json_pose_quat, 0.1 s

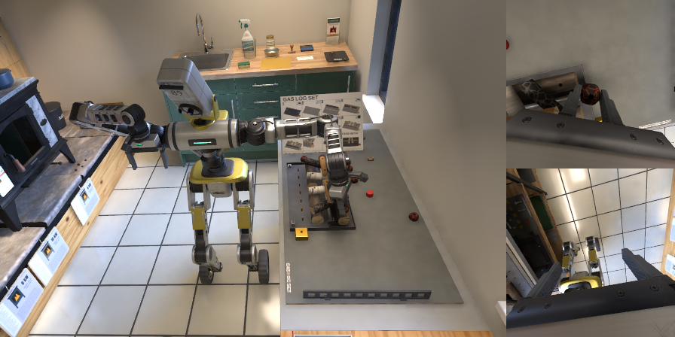R 303 -157 340, 0 0 -100, 0 -100 0, 110. L 352 551 142, 8 19 -98, 91 -42 0, 34. Base. Camera 1281 338 1037, -80 -9 -60, -5 99 -9
{"right": {"position": [0.303, -0.157, 0.340], "rotation": [0.000, 1.000, 0.000, 0.000], "gripper": 0.110}, "left": {"position": [0.352, 0.551, 0.142], "rotation": [0.056, -0.839, -0.535, -0.086], "gripper": 0.034}, "base": [0.000, 0.000, 0.000]}

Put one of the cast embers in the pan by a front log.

{"left": {"position": [0.324, 0.489, 0.140], "rotation": [0.059, -0.789, -0.606, -0.076], "gripper": 0.000}}
